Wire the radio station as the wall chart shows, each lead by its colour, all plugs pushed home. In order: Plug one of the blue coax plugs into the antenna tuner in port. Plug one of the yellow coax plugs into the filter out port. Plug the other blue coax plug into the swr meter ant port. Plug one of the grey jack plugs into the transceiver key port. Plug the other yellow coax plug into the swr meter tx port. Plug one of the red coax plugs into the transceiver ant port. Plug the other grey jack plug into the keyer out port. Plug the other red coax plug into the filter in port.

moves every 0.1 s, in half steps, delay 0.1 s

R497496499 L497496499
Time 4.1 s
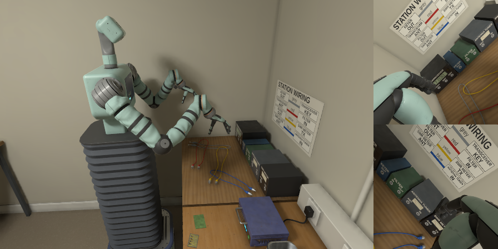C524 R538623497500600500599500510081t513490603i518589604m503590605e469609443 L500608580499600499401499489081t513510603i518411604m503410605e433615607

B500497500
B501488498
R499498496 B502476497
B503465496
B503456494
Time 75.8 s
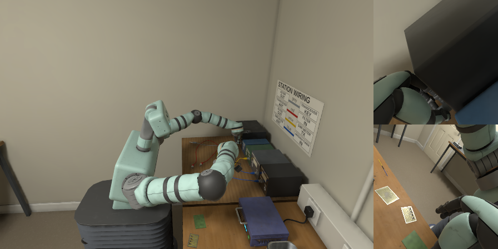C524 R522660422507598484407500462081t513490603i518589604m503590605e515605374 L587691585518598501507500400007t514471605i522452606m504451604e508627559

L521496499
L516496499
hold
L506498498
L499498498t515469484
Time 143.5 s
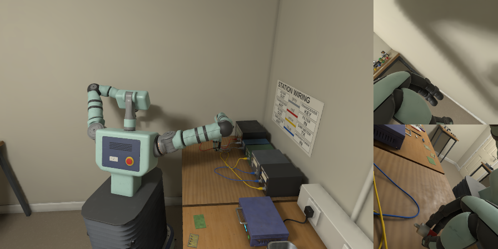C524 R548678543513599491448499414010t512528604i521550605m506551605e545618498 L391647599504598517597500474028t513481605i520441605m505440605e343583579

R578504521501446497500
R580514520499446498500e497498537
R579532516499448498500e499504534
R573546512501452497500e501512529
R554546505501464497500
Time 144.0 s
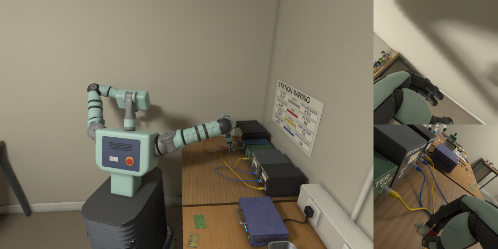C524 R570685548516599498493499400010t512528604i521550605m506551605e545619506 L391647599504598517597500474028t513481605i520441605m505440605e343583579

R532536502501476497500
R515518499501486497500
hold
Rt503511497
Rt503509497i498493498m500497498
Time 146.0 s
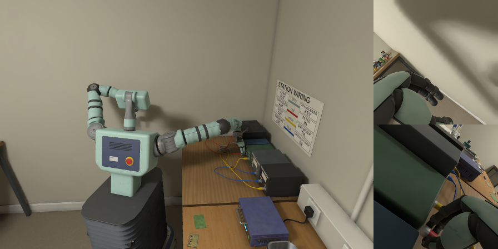C524 R587692549517599499495500400010t512528604i520550606m505550605e544624513 L391647599504598517597500474028t513481605i520441605m505440605e343583579

Rt503517494i498489496m500494497
R504496499t505526489i497485493m499490495
R508496499t505530486i496483492m499488494
R510498499i497482492m499487494
R510498499
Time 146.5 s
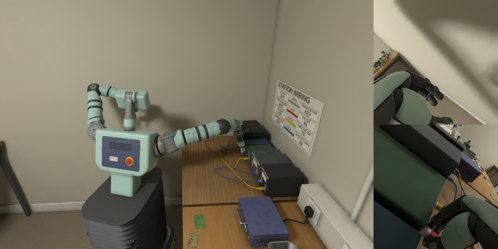C524 R588692549517599499496500400008t509528604i513549605m504549604e544624514 L391647599504598517597500474028t513481605i520441605m505440605e343583579

Rt509530485m500489494
hold
hold
Rt513530485m501489495
Rt515529486i503485494
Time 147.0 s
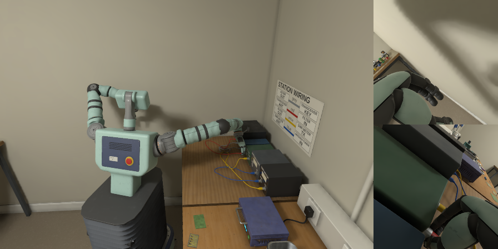C524 R588691549517599499496500400008t510528604i514549605m504549604e544624514 L391647599505598517597500474028t513481605i520441605m505440605e343583579

hold
R505498496
hold
hold
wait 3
R507500489
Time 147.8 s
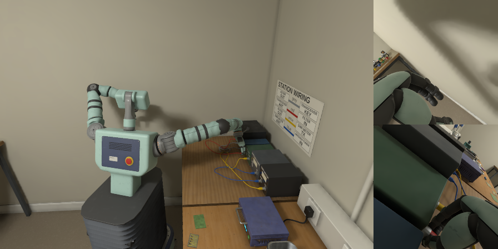C524 R588691550517599499496500400008t512528604i516549605m505548604e544624514 L391647599505598517597500474028t513481605i520441605m505440605e343583579

R506500485
R508498487
R511498490
R514498491
R515498493
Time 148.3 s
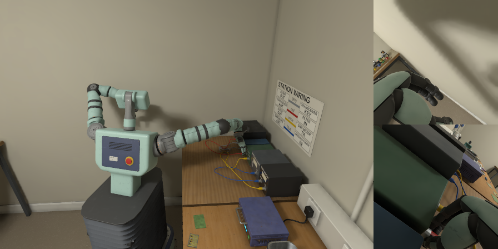C524 R589691549517599500496500400008t511527604i517548605m505548604e545624513 L391647599505598517597500474028t513481605i520441605m505440605e343583579

hold
R508498493
hold
hold
R498498494
R488498496
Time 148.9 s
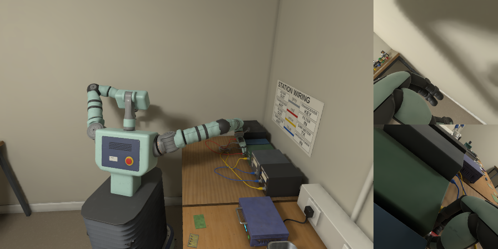C524 R589691549517599499496500400008t511527604i517548605m505548604e545624514 L391647599505599517597500474028t513481605i520441605m505440605e343583579

R490498495
hold
R496496495
hold
Rt508523490i500490496m499492496
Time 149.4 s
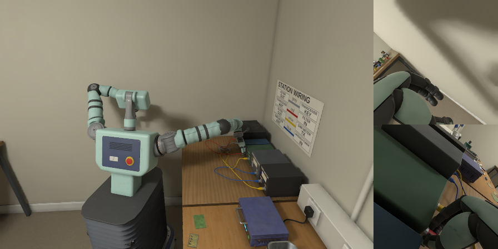C524 R588691549517599500496500400009t515527605i517548605m505548604e545624513 L392647599504599517597500474028t513481605i520441605m505440605e343583579

R498496494t503508498i500497499m500497499
Rt500499500i500501500m500501500
R499494496t500499500
R499488496t500499500i499502500m500502500
R495478497t501499499i499503500m500503500
R490466503t500496499i500506500m500506500
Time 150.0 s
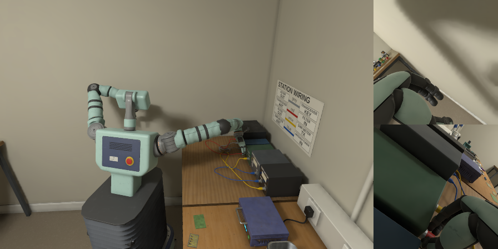C524 R588690548517599499496500400014t515524605i516550605m505551604e545623512 L392647599504599517597500474028t513481605i520441605m505440605e343583579

R483456518t499494499i501509500m500508500
R474456536500498500500t498495500i502508501m500507501
R462466559500492500500t499498500i503505501
R455476580500486500500t499500500
R452484591500480500500
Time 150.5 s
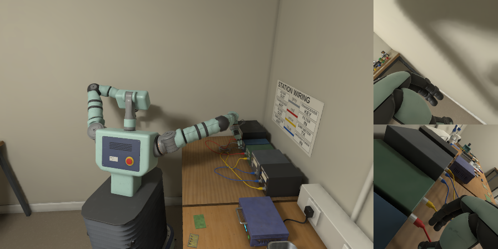C524 R580681561517599500501500400028t513518604i519559606m505559605e542620520 L391647599504599517597500474028t513481605i520441605m505440605e343583579

R451490594500478500500
R451492594500478500500
R455492588502480499500
R466494568501486497500
R478496547501492497500
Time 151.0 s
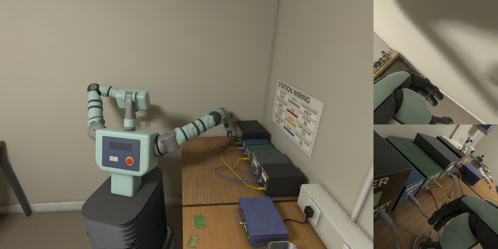C524 R569680585517598503519500402028t513519604i520559606m505559605e534621538 L391647599504598517597500474028t513481605i520441605m505440605e343583579

R489496523
hold
hold
hold
R487486487500496500500
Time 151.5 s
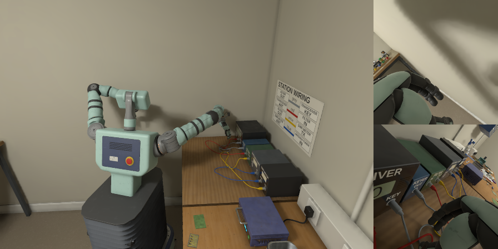C524 R567680589517598504521500402028t513519604i520559606m505559605e532621541 L391647599504598517597500474028t513481605i520441605m505440605e343583579

R475472475500492500500
R460456461500488500500
R447444448500486500500
R441436442498482501500
R440434438499482503500
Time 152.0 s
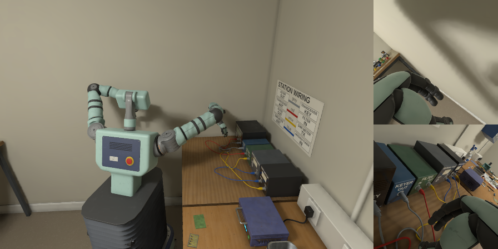C524 R556668578517598506533500406028t513519604i520559606m505559605e537610526 L391647599504599517597500474028t513481605i520441605m505440605e343583579

R440436440499484503500e501454439
R444442445498484501500
R454454456498488501500
R469466470498492501500
R484480484
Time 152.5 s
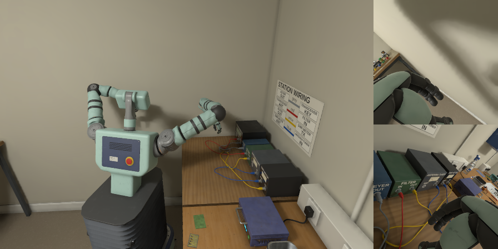C524 R544655566516598509546501411028t513519604i520559606m505559605e537602511 L391647599504599517597500474028t513481605i520441605m505440605e343583579

hold
hold
hold
hold
hold
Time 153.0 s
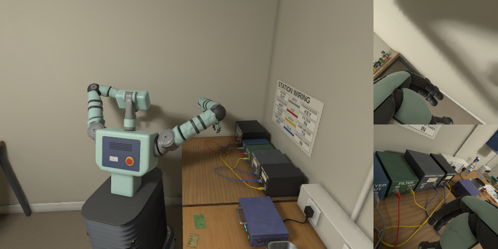C524 R543655565516598508546500411028t513519604i520559606m505559605e537601511 L391647599504599517597500474028t513481605i520441605m505440605e343583579

hold
hold
hold
hold
hold
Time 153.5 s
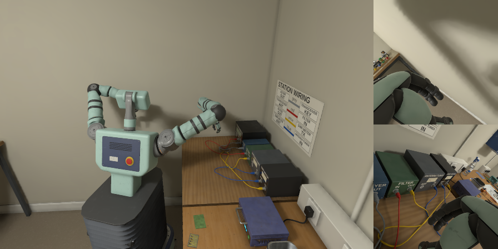C524 R543655565516598508546500411028t513519604i520559606m505559605e537601511 L391647599504599517597500474028t513481605i520441605m505440605e343583579

done
